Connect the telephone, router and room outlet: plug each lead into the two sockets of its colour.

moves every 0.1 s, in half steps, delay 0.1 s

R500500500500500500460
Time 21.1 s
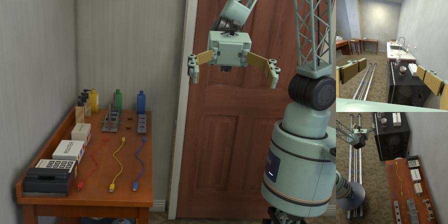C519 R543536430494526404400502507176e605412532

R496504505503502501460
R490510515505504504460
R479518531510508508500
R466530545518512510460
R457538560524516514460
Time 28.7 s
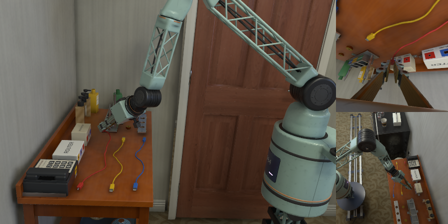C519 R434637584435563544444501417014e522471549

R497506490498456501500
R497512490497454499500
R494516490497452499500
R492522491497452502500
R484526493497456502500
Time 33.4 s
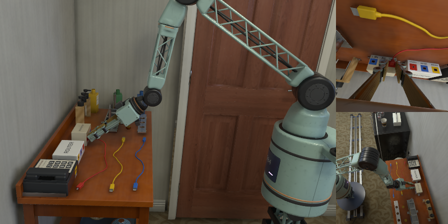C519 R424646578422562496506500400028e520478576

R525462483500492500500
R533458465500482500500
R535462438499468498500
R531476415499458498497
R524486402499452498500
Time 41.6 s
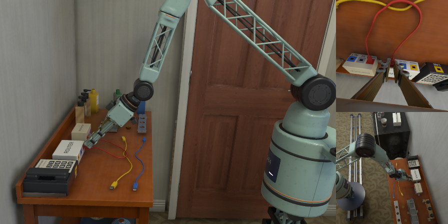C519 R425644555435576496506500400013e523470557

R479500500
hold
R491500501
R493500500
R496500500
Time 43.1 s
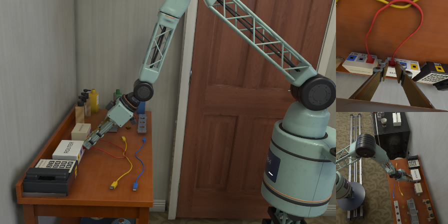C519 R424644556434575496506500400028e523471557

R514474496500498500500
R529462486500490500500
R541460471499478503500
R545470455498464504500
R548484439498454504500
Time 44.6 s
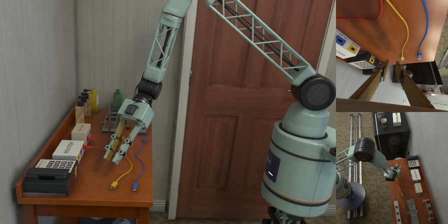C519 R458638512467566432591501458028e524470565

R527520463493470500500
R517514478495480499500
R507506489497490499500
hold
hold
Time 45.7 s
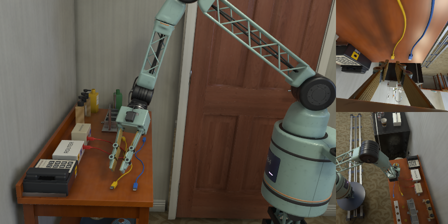C519 R464642504482563425597500476028e518478564

R496528481
R496532477
R495532480
R498528485
R499520491
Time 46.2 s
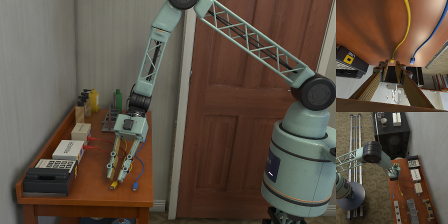C519 R463650499483563424597500478028e514484561

R499512494500500500472
hold
R500502500
hold
hold
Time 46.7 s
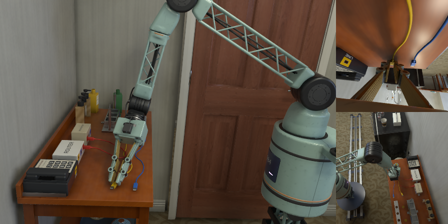C519 R463652498483563424597500478014e513486560

hold
hold
R500490500500502500500
R498478501500504500500
R492460502501514502500
R486450504500524500500
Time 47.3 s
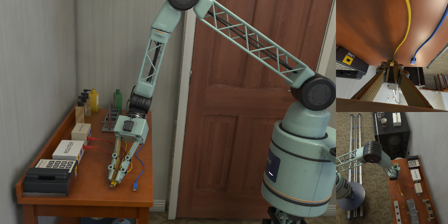C519 R462649499481563425597500475014e514484560

R479450508500538500500
R471460510500548500500
R471472510501552502500
R474482511501550502500
R474490511501550502500
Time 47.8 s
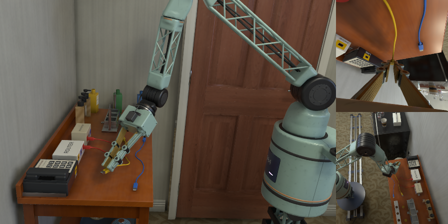C519 R456638501454563437580499440014e522471554

R474494511503550501500
R474498511503550501500
R472502512503550501500
R470510513503552501500
R469518511503554501500
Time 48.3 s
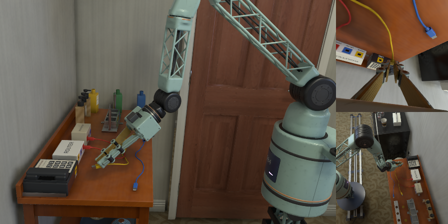C519 R448638505430563466542498409014e525468535

R468524512503552501500
R464530510505546501500
R464532505505538501500
R472526500503526501500
R480516498503514501500
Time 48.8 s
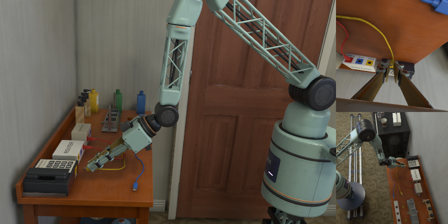C519 R440644507423563492510499400014e524473520

R487508498
hold
hold
hold
hold
hold
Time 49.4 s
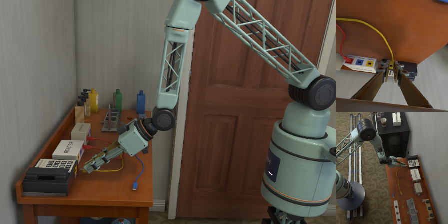C519 R438645507423563496506500400014e523476516

R495500499
R490500499
R488500500
R491498501
R490500499
R490500499
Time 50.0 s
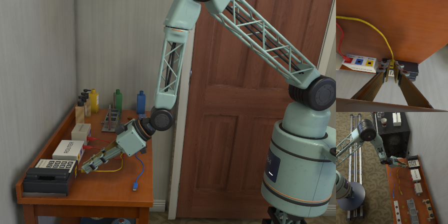C519 R435645507423563496506500400014e523476516

R488500500
R490500499
R490500499
R490500499
R488500500498500501500
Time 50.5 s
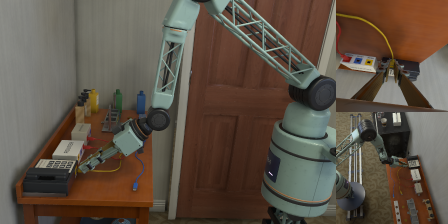C519 R433645506423563496506500400014e522477516

R486500499
R486500499
R485500497
R485500497
R485500497
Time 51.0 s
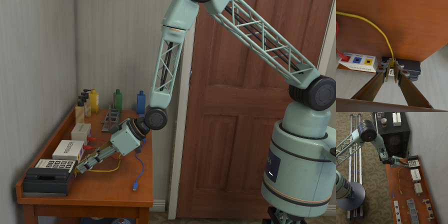C519 R430645506423564495506500400014e522477517

hold
R490500499
R493500500
R497500499
R502500499
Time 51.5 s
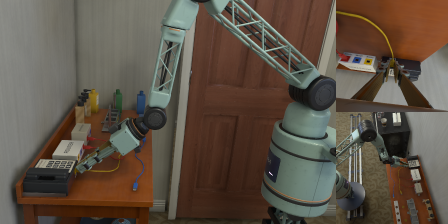C519 R430645506423564495506500400014e522477517

R504500500
hold
R504498500
hold
hold
R500500500
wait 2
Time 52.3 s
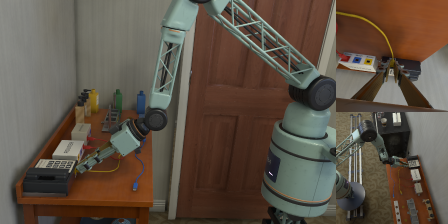C519 R430646506422563495506500400014e522478517

hold
R500500500500500500514
hold
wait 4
R502498499
R507488500
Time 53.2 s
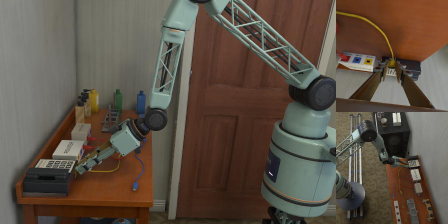C519 R430646506422563495506500400028e522477517

R515476503500502500500
R525464518500510500500
R530456536502518499500
R535462563502532499500
R535476584500544500500
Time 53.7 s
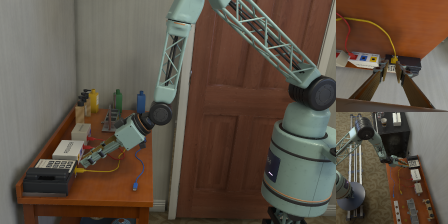C519 R435638510422563500500500400028e527470517

R535488595502550499500
R533490599503552501500
R533494599503554501500
R533500599503556498500
R532502597503556498500
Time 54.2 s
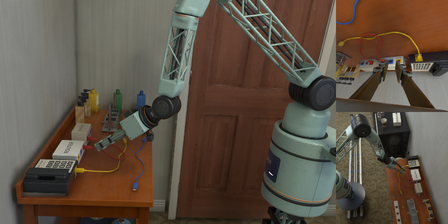C519 R445634537430563534455498411028e531466516

R532504597504556500500
R532510597504554500500
R533514596503554498500
R534518598503554498500
R532524595503552498500
